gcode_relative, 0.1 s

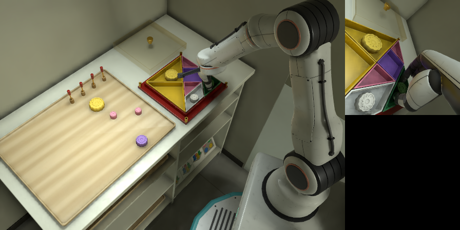R 447 -406 42, -21 -12 -97, 47 -88 0, 19, tips 21 38 176, 21 93 178, 10 64 89, -15 60 80, -31 59 72. Base. Camera 277 496 1044, 19 -55 -81, -92 -38 4

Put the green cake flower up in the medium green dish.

G91 G1 X0.0 Y0.0 Z0.0 A0.0 B0.0 C0.0 S22.7
M100 (thumb) -0.1 -2.9 0.1
M100 (index) 0.0 2.8 0.0
M100 (middle) 0.0 -1.0 3.0
M100 (little) 0.2 -1.5 1.6
